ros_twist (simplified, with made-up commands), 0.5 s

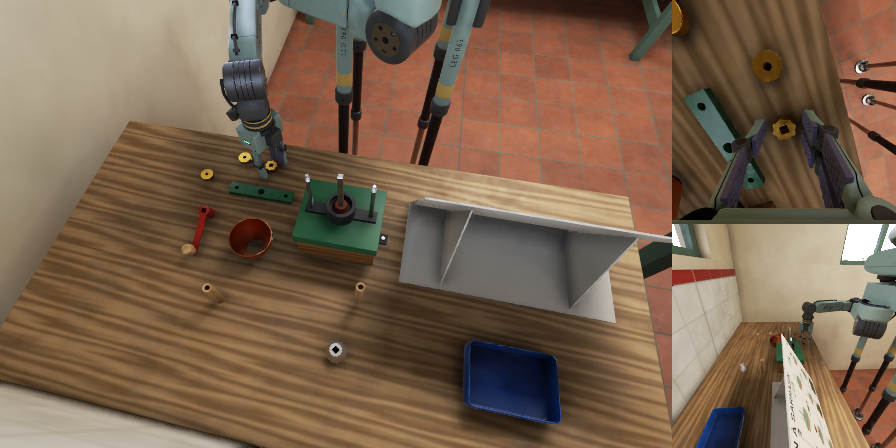R 439 -260 21, 0 0 -100, -91 40 0, 45. Base. Camera 932 11 725, -45 -11 -89, -19 98 -2

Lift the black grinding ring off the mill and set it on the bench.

twist: {linear: {x: 0.014, y: 0.019, z: 0.138}, angular: {x: 0.00, y: 0.00, z: 0.10}}
gripper: {position: 0.072}
cmd_vel: {linear: {x: 0.000, y: 0.000}, angular: {z: 0.000}}
